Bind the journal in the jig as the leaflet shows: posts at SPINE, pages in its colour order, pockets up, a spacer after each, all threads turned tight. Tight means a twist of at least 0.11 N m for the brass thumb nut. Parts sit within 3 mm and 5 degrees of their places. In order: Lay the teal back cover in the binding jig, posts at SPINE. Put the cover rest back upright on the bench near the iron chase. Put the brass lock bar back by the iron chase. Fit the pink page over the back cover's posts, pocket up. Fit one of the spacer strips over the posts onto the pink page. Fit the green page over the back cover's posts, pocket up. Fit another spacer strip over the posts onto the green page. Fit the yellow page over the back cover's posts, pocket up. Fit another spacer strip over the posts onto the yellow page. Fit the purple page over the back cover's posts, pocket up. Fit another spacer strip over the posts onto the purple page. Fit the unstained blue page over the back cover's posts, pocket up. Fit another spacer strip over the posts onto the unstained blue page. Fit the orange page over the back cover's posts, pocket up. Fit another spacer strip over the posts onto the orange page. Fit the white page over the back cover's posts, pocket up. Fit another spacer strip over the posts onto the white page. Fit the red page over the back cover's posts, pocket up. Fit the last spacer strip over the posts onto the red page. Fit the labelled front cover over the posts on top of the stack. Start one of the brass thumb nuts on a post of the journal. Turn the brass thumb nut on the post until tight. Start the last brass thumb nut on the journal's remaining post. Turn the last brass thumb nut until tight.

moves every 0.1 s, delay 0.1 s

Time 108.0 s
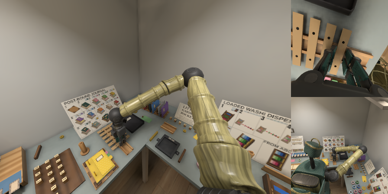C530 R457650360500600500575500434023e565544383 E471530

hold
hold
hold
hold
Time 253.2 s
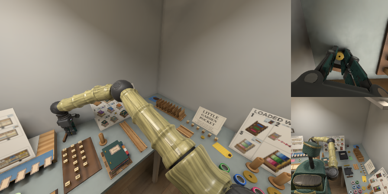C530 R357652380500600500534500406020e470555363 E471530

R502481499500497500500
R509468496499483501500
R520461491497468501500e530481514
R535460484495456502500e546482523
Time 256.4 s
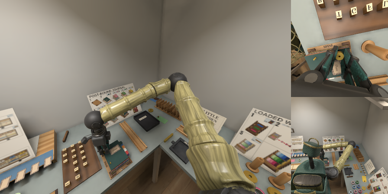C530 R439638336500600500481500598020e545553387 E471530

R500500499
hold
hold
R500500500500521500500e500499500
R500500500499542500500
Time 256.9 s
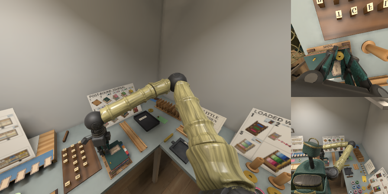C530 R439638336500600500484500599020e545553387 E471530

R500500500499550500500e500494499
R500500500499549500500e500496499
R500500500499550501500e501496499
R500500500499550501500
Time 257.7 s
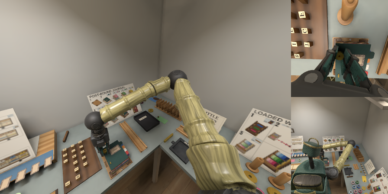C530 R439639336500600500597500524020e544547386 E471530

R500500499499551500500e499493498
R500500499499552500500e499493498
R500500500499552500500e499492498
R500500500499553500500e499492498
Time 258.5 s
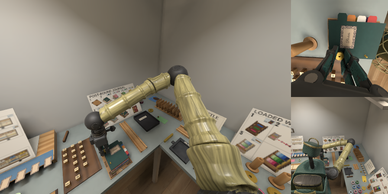C530 R439639336500600500525500403020e543540383 E471530

R500500500499553500500
R500500500498552500500e499491497
R500500500498552501500e500493497
R500500500499553501500e499492497
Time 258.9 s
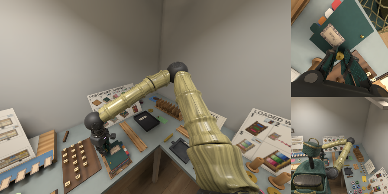C530 R440639336500600500449500414020e542536382 E471530

R500500500499553500500e497490496
R500500499499552500500e497489496
R500500499499552500500e496489495
R500500499499553500500e497488495
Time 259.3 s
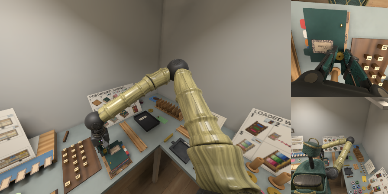C530 R440639336500600500403500476020e540531380 E471530

R500500499499553500500e497488495
R500500500499553500500e496487494
R500500500499553500500e496487494
R500500500499547500500
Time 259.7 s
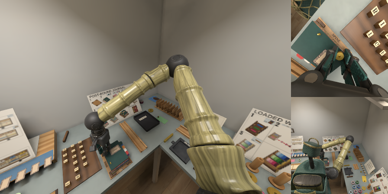C530 R440639336500600500415500552020e538525378 E471530

R500500500499529500500e498492496
hold
hold
R500500499500500500500
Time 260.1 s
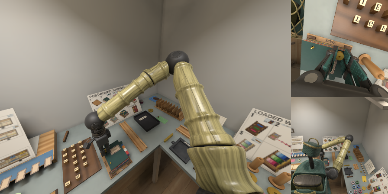C530 R440639336500600500438500579020e538523376 E471530

R500500499500500500511
R500500500500500500500
hold
hold
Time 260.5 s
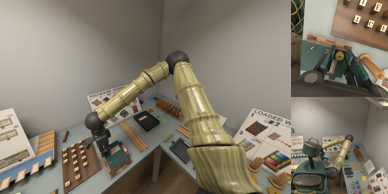C530 R440639336500600500438500579031e538523376 E471530

hold
R500500499500487500500e502505503
R500500499501466500500e504511506
R500500500501452500500e504513506
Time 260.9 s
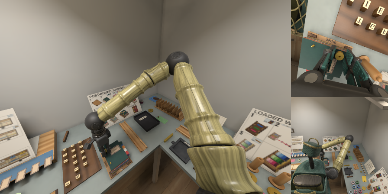C530 R440639336500600500421500562031e538526378 E471530

R500500500501449500500e504513506
R499500500501449500500e504514506
R500500500501448500500e505514506
R500500500501448500500e504512505
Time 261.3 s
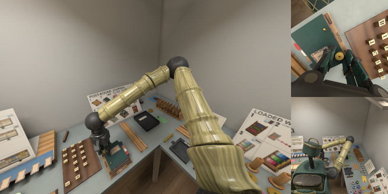C530 R440639336499600500401499490031e541531380 E471530

R500500499501449499500e502511505
R499499499501449499500e503511505
R499500500501448500500
R500500500501448500500e503510504
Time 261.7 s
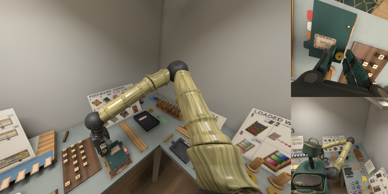C530 R439639336500600500436500423031e542536382 E471530

R500500500501448500500e503512504
R500500500501448500500e504511504
R500500500501448500500e502510503
R500499500501449499500e501509503
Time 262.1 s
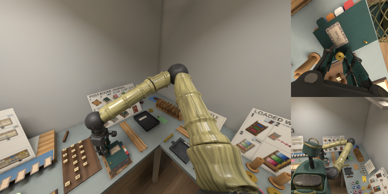C530 R440639336499600500508500400031e543540384 E471530

R500500499501449499500
R500500499501448500500e501508502
R500500500501448500500e503510503
R500500500501449500500e503510503
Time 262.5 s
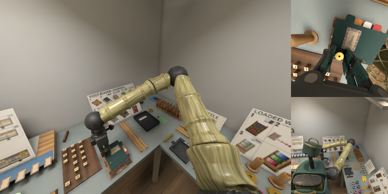C530 R440639336500600500575500434031e544544385 E471530

R500500500501449500500
R500500500501448500500e502507502
R500500500501448500500e503509503
R500500500500449499500e502509503
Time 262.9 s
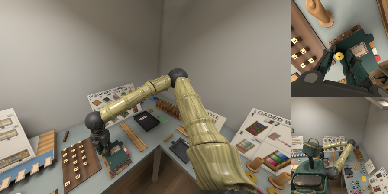C530 R440639336500600500600500496031e544546385 E471530

R500500500501449499500e501507502
R499500499501448500500e501507502
R499499499501449500500e501506502
R500500500501449500500e500506501
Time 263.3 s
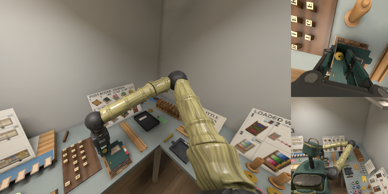C530 R439639336500600500568500573031e545550386 E471530

R500500500501448500500e501507501
R500500500501449500500
R500500500501448500500e501506501
R500500499501450499500e500508502
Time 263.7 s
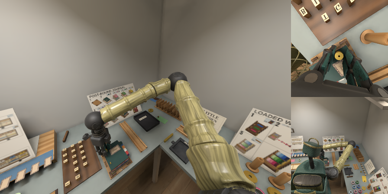C530 R439638336499600501497499600031e545552387 E471530

R500500499500466499500
R499499500500486500500
hold
hold
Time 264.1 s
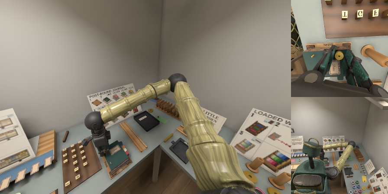C530 R439638336500600500466500594031e545554387 E471530

R500500500500500500485
hold
R500500499
hold
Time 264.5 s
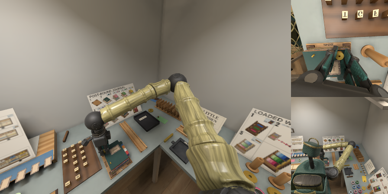C530 R439639336500600500466500594021e546554387 E471530

R500500500500502500500
R500500500500518500500
R500500500499538500500e499497499
R500500500499549500500e499497499
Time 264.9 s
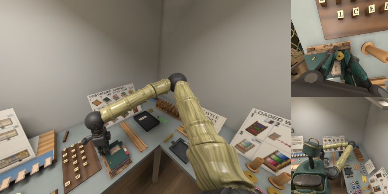C530 R439639336500600500493500600021e545553387 E471530

R500500500499551500500e500496499
R500500500499551500500e500495499
R500500500499552500500
R500500500499552500500e500494499
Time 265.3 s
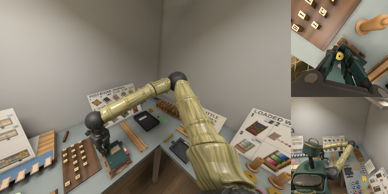C530 R439639336500600500565500576020e545550386 E471530

R500500500499552500500
R500500500499551500500e498494498
R500500500499552500500e500496499
R500500500499552500500
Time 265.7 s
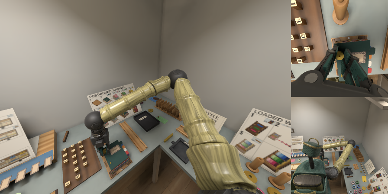C530 R439639336500600500598500519020e544548386 E471530

R500500500499552500500e499492498
R500500499500551500500e499495499
R500500499500551500500
R500500500499552500500e498490497
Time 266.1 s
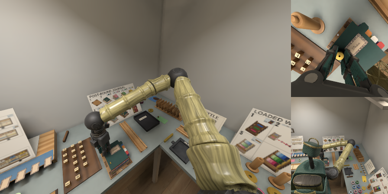C530 R439639336500600500578500437020e543544385 E471530

R500500500499552500500e499493498
R500500500499552500500e499493498
R500500499499552500500e498491497
R500500499499552500500e498491497
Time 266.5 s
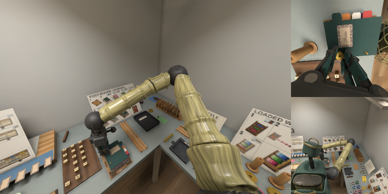C530 R439638336500600500511500401020e543540384 E471530

R500500499499552500500e498491497
R500500500499551500500e498491497
R500500500499551500500e498491497
R500500500499552500500
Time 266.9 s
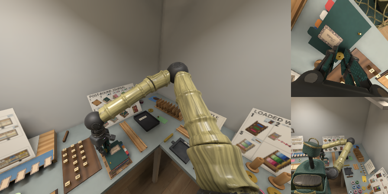C530 R439639336500600500439500421020e542536382 E471530

R500500500499552500500e498489496
R500500499499552500500e498492497
R500500499499552500500
R500500499499552501500e497488495
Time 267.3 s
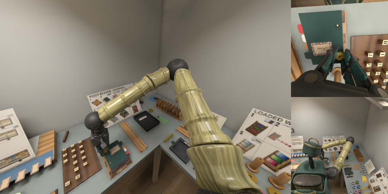C530 R439639336500600500401500487020e540531380 E471530

R500500499499552501500e498490495
R500500500499551500500e497489495
R500500500499551500500e496488494
R500500500499548500500
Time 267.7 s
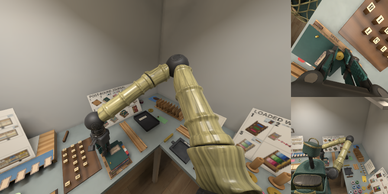C530 R439639336500600500420500560020e539526378 E471530

R500500500500530500500e497492496
R500500500500511500500
hold
hold
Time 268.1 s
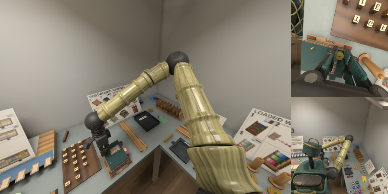C530 R440639336500600500439500579020e538524377 E471530

hold
hold
R500500500500499500511
hold
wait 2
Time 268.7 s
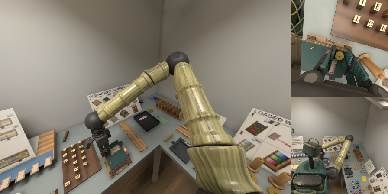C530 R440639336500600500438500579031e538524377 E471530

R500500499500497500500
R500500499501479500500e501505503
R500500500501459500500e503511505
R500500500501450500500e505513506
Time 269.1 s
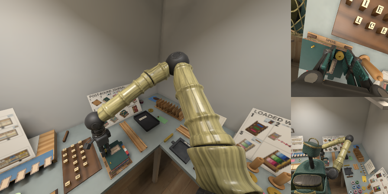C530 R440639336500600500423499564031e539527378 E471530

R500500500501449500500e504513506
R500499500501448499500e504513506
R499499500501448499500
R500501500501448500500e504512505
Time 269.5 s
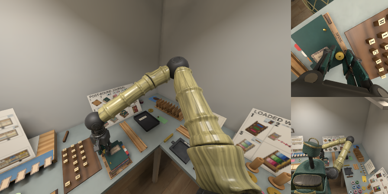C530 R440638336500600500400500492031e540531380 E471530

R500500499501449500500e504514506
R500500499500449500500
R499500500501448500500e502511504
R499500500501448500500e503512504
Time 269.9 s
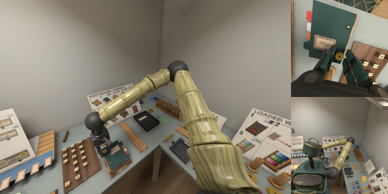C530 R439639336500600500435500424031e542537382 E471530

R500500500501449499500e502511504
R501500500501448499500
R500500500501448500500e503508503
R500500499501448500500e504511504
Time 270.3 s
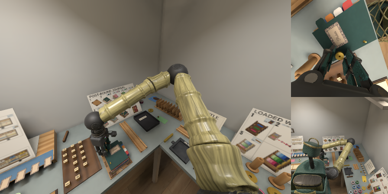C530 R440639336500600500506500400031e543541384 E471530

R500500500501448500500
R499500500501448500500e502509503
R499500499501449500500
R500500500501449500500e502508502
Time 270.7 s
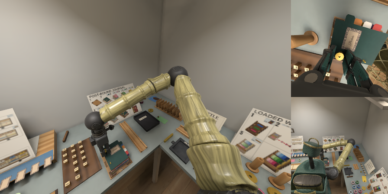C530 R439639336500600500574500433031e544544385 E471530

R500500500501448500500e503510503
R500500500501448499500
R500500500501449499500e500507502
R500500499501449500500
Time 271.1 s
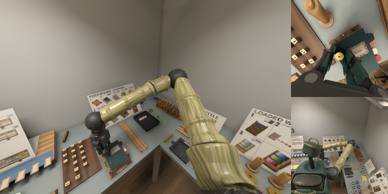C530 R439639336500600500600500504031e544547386 E471530

R500500500500448500500e502509502
R500499500501448500500e502509502
R500500500501449500500
R500500500501449500500e501506501
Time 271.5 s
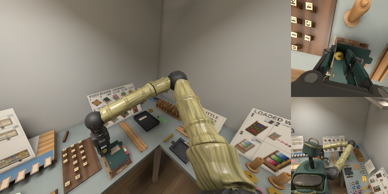C530 R440639336500600500568500573031e545550386 E471530

R500500499501448500500e501508502
R500500499501448500500e501508502
R500500500501448499500
R500500500501454499500e500505501
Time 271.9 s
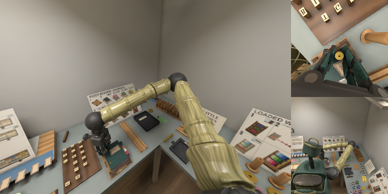C530 R440639336500600500498500600031e545553387 E471530

R499500500500474500500
hold
hold
hold
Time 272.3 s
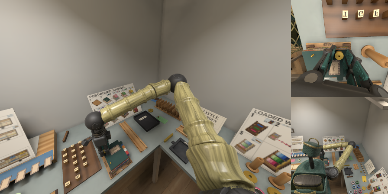C530 R439639336500600500465500594031e546554387 E471530

R500500499500500500485
hold
hold
hold
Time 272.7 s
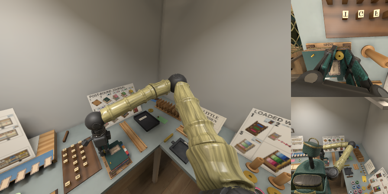C530 R440639336500600500465500594020e546554387 E471530

R500499500500507500500
R500499500500526500500e499497499
R500499500499543500500
R500499500499550500500e500494499
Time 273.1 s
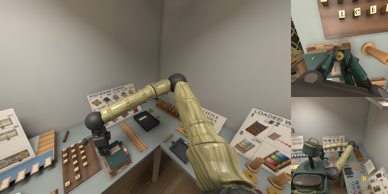C530 R440639336500600500491500600020e545553387 E471530

R500499500499551500500e499495499
R500500500499552500500e499495499
R500500500499552500500e498494498
R500500500499552500500e499494498
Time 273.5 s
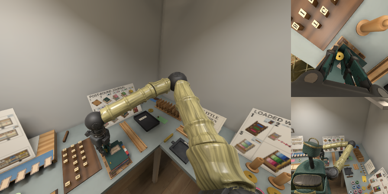C530 R440639336500600500563500578020e545551387 E471530

R500500500499552500500e498494498
R500499500499552500500e499492498
R500499500500552501500e500493498
R500499500500552500500
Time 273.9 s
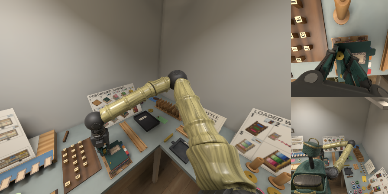C530 R439639336500600500599500512020e544547386 E471530

R500500500499552500500e498493498
R500499500499552500500e500494499
R500499500499552500500e499493498
R500500500499551500500e499492498
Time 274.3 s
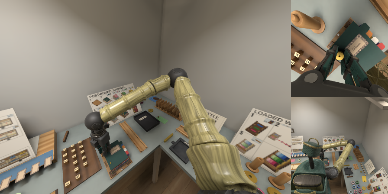C530 R439639336500600500579500439020e544544385 E471530

R500500499499552500500e499492498
R500499499499552500500e498491497
R500499500499551500500e498491497
R500499500499552500500e498491497
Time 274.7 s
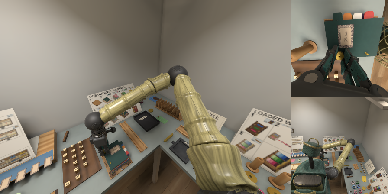C530 R439639336499600500513500401020e543540384 E471530

R500500499499552500500e498491497
R500500499499552500500e498491497
R500499500499552500500
R500499500499551500500e498490497
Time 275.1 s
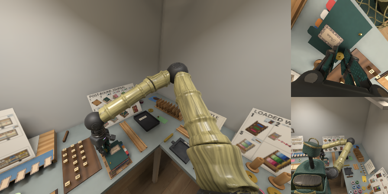C530 R439639336500600501440500420020e541536382 E471530

R500499500499552500500
R500500500499552501500e498490496
R500500499499552501500e499491496
R500499499499551500500e498490496
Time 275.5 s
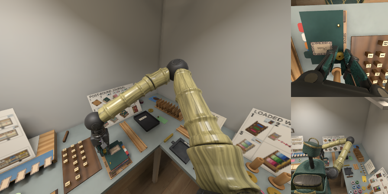C530 R439639336500600500403500475020e540533381 E471530

R500499499499552500500
R500499500499552500500e497487494
R500499500499552500500e498488495
R500500500499542500500
